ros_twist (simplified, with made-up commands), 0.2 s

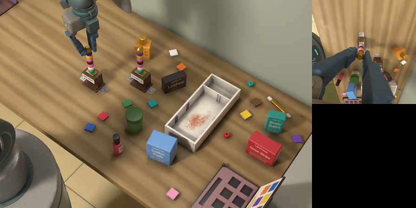R 463 113 166, 1 1 -100, 97 -23 1, 19. Base. Camera -119 -652 1176, 44 39 -81, 66 -75 0

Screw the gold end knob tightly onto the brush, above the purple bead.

twist: {linear: {x: -0.008, y: -0.017, z: -0.001}, angular: {x: 0.00, y: 0.01, z: -2.08}}
gripper: {position: 0.016}
cmd_vel: {linear: {x: 0.000, y: 0.000}, angular: {z: 0.00}}
